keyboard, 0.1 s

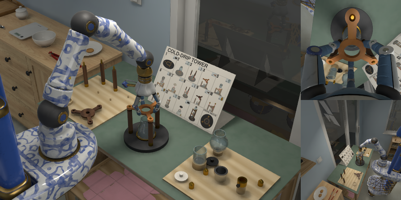R -37 1085 1487, -1 100 0, 70 1 71, 62, tips 0 -38 146, 35 20 146, -34 20 146. Base. Camera 1256, -1 57 82, 100 1 0

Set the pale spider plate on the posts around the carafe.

> f2 x14
